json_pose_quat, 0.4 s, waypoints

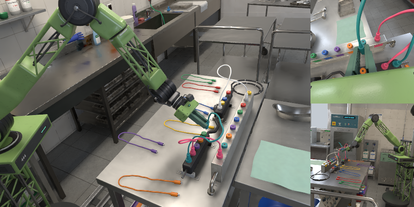R 1015 -13 189, 74 -44 -52, -50 -87 3, 14. Base. Camera 916 -822 829, -11 84 -53, 99 6 -12
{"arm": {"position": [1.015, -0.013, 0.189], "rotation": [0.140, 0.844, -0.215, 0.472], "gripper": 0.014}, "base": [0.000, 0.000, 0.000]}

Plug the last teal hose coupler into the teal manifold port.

{"arm": {"position": [1.077, -0.048, 0.162], "rotation": [0.196, 0.777, -0.293, 0.522], "gripper": 0.000}}
